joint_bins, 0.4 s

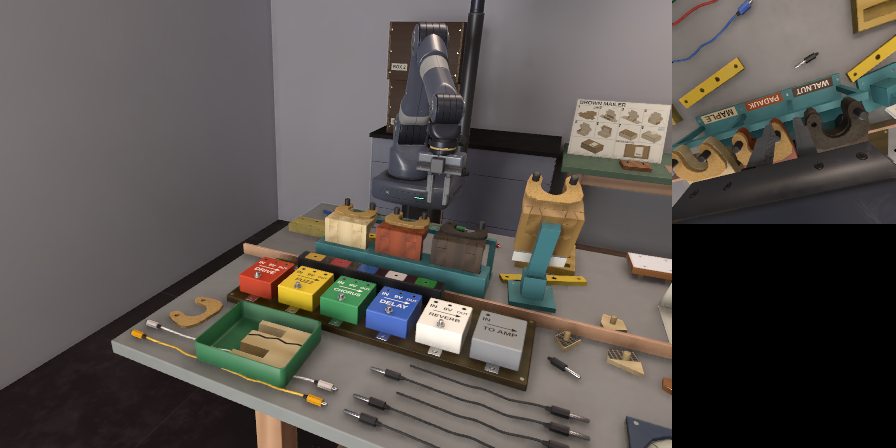R joints -27 42 68 0 70 25, 530 244 191, 0 0 -100, -3 100 0, 28. Torso joints 574. Base. Camera 1633 533 578, -82 -43 -38, -47 88 1

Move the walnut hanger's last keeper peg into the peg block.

104 161 70 128 153 152 64 128 128 128 128
